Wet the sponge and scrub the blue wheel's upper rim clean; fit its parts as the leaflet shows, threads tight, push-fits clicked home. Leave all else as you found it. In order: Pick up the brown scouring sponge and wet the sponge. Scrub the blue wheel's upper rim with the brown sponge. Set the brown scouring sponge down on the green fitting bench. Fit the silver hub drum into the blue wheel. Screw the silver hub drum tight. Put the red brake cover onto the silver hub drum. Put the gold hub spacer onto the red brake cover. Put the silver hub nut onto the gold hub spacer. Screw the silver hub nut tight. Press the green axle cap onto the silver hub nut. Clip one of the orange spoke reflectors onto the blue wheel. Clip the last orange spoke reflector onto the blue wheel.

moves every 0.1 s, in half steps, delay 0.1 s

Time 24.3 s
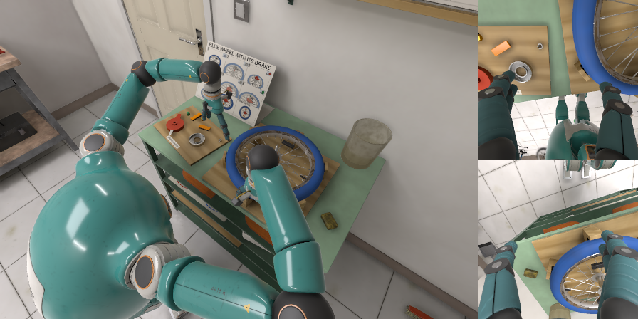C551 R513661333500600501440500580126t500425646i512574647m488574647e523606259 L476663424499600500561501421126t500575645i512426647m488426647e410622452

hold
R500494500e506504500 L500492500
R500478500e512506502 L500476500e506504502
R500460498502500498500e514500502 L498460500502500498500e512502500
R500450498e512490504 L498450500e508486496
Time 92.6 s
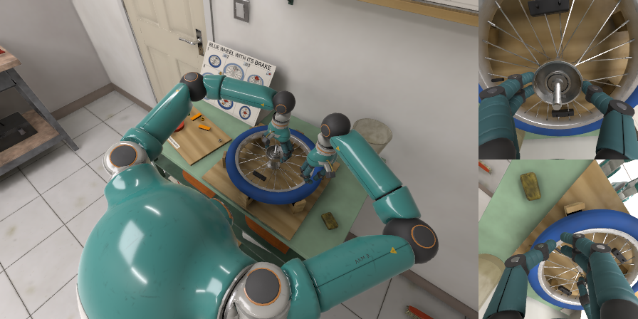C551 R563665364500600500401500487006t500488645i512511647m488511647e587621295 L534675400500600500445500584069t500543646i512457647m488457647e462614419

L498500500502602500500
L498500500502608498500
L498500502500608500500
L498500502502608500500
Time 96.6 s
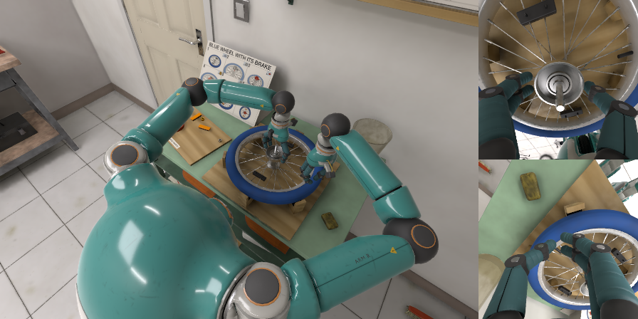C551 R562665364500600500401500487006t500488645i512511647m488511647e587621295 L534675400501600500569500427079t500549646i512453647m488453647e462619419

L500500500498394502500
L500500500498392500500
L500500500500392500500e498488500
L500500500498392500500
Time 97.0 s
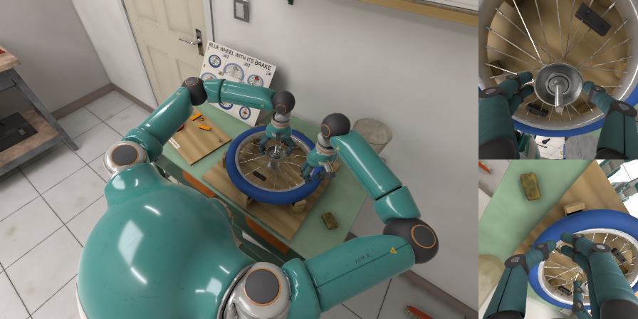C551 R562665364500600500401500487006t500488645i512511647m488511647e587621295 L534675400500600500600500500079t500549646i512453647m488453647e462618419

L500500500498390500500
L500500500500390500500
L500500500500392500500
L500500500498392500500
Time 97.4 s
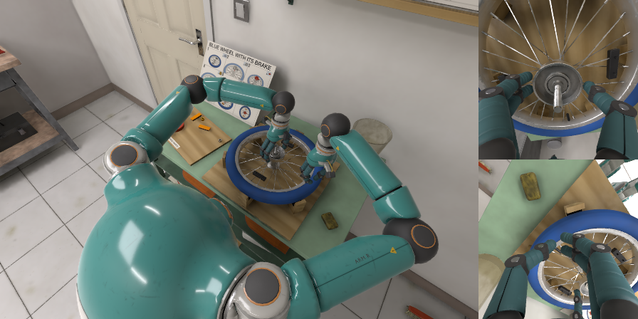C551 R562665364500600500401500487006t500488645i512511647m488511647e587621295 L534675400500600501567499574079t500549646i512453647m488453647e462616419

L500500500498392500500
L500500500498392502500
L500500500498392502500
L500500500498392500500
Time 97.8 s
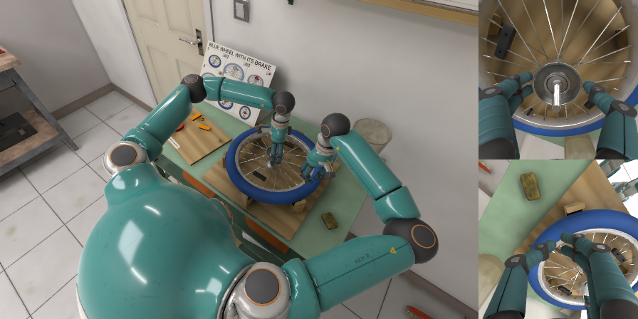C551 R562665364500600500401500487006t500488645i512511647m488511647e587621295 L534675400500600500491500600079t500549646i512453647m488453647e462615419

L500498500500394500500
L500500500500404500500e500486498
L500500500498422500500t500495500i500505500m500505500
L500500500498458500500
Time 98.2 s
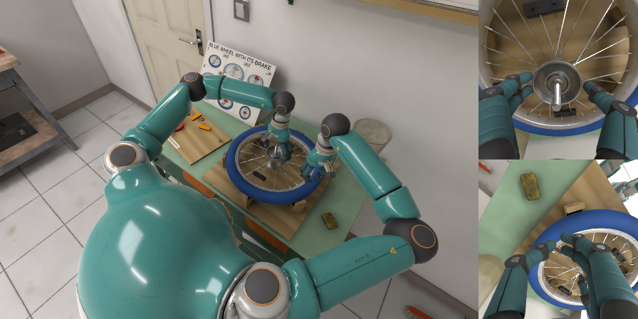C551 R562665364500600500401500487006t500488645i512511647m488511647e587621295 L534675400500600500428500569077t500548646i512453647m488454647e461613419

Li500505500m500505500
Lt500497500i500499500m500500499
Lt500499500i500502500m500502500
Lt500495500i500505500m500505500
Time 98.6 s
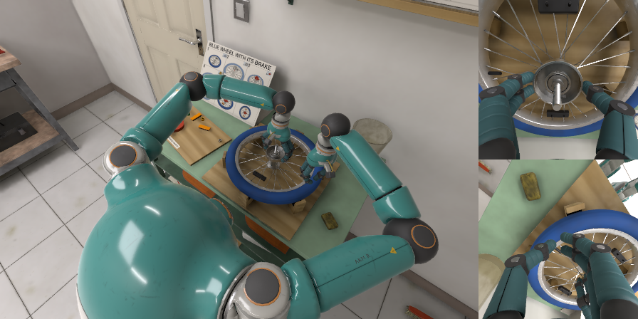C551 R562665364500600500401500487006t500488645i512511647m488511647e587621295 L534675400500600500424500565072t500545646i512455647m488455646e462613419

Lt500492499i500509499m500509500
L500500500500508500500
L500500500500538500500t500490499i500510499m500510499
L500500500502570500500
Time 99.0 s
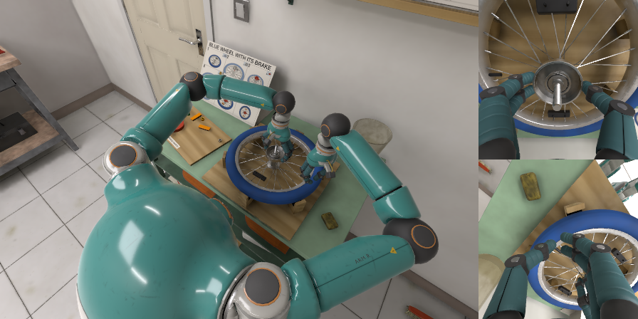C551 R563665364500600500401500487006t500488645i512511647m488511647e587621295 L534675400500600500433500574069t500544645i512457646m488457646e462614419

L500500502502590500500
L498500502502602500500
L498500502502608500500
L498500502502608500500
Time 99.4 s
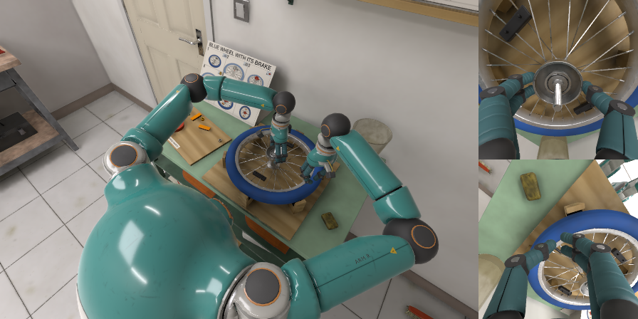C551 R563665364500600500401500487006t500488645i512511647m488511647e587621295 L534675400500600500502500600069t500544645i512457646m488457646e462615419

L498500502500608500500
L498500502502608500500
L498500502502608498500
L498500504502608498500e496500502
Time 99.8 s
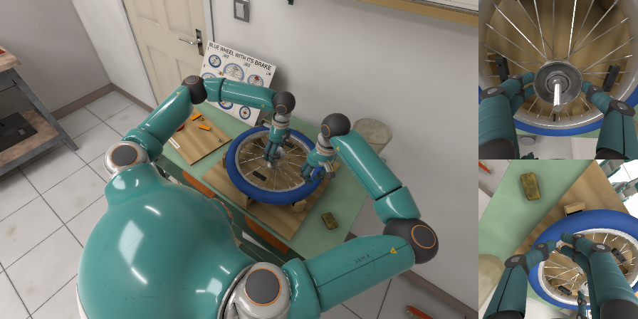C551 R563665364500600500401500487006t500488645i512511647m488511647e587621295 L534675400500600500575500566069t500544645i512458646m488458646e462617419

L498500504502608500500
L498500504502608500500
L500500504502606498500
L500500504502608498500
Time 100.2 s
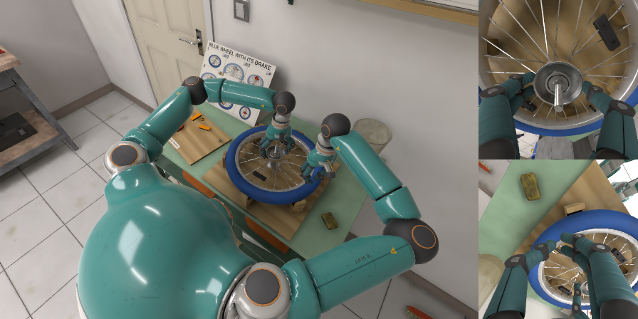C551 R563665364500600500401500487006t500488645i512511647m488511647e587621295 L534675400500600500600500500069t500544645i512458646m488458646e462618419

L500500504502608498500
L500500504502608498500
L500500504502608498500
L500500504500608498500
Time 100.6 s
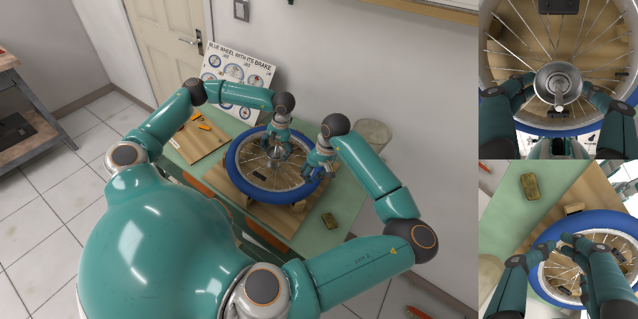C551 R562665364500600500401500487006t500488645i512511647m488511647e587621295 L534675400500600500568500427069t500545645i512459646m488459646e462619419

L500500502500608498500i500507500m500507500
L502500502502608498500e500496500
L502500502502608500500
L500500502500608500500
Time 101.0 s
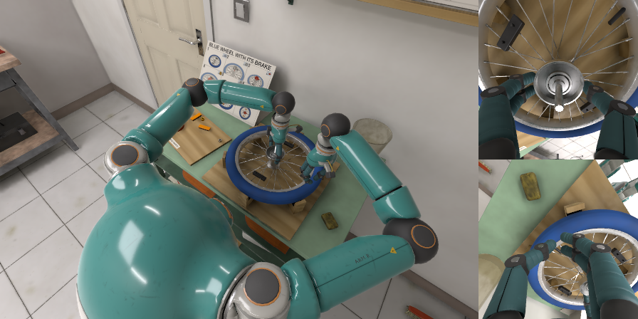C551 R562665364500600500401500487006t500488645i512511647m488511647e587621295 L534675400500600501483501402069t500545645i512459646m488459646e462619419

L500500502500608500500
L500500502500610498500
L500500502500608498500
L500500502502606500500
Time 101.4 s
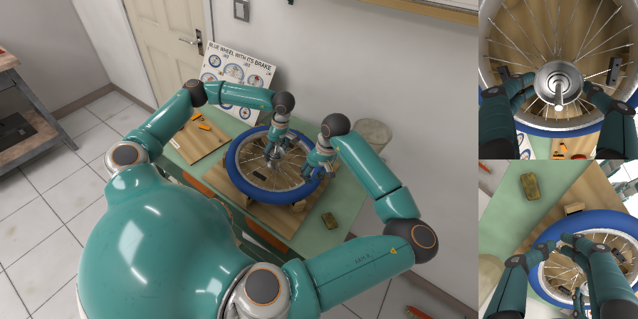C551 R562665364500600500401500487006t500488645i512511647m488511647e587621295 L534675400501600500416500446069t500545645i512458647m488459646e462621420

L500500502502596500500
L500500502502578500500t500492500i500505500m500505500
L498500502500544500500t500498500i500502500m500502500
L498500502500508500500t500501500i500499500m500499500
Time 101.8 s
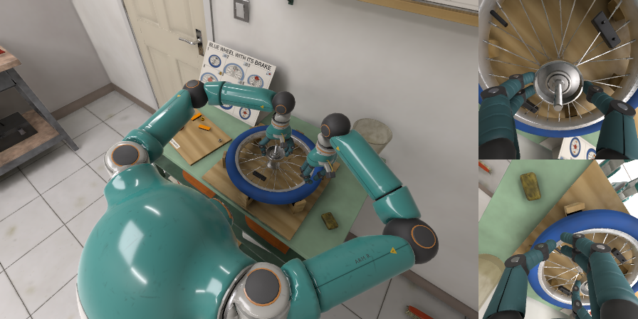C551 R562665364500600500401500487006t500488645i512511647m488511647e587621295 L534675400500600500400500499070t500545645i512457647m488458647e462621420

L500500502500464500500t500503500i500498500m500498500
L500500502500428500500t500504500i500497500m500497500
L500500500498406500500i500497500m500497500
L500500498498396500500t500501500i500497500m500497500e500490500
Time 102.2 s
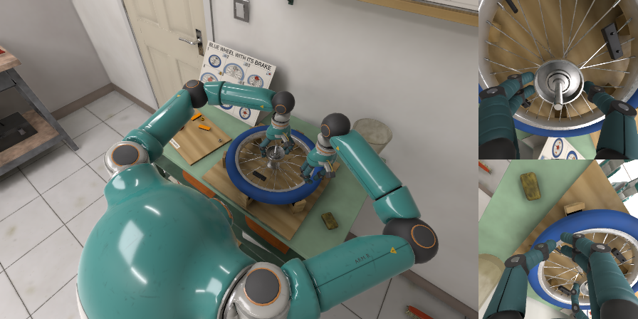C551 R562665364500600500401500487006t500488645i512511647m488511647e587621295 L534675400500600500411500455077t500549645i512455647m488455647e462621420

L500500498498392500500
L500500500498392500500
L500498500498392502500m500499500
L500500500498392502500
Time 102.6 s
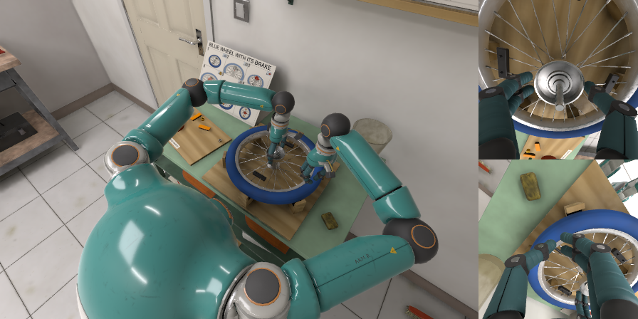C551 R562665364500600500401500487006t500488645i512511647m488511647e587621295 L534675400500600500472500404078t500549645i512453647m488453647e462620420

L500500500500390500500
L500500500500392500500
L500500500498392500500
L500500500498390500500
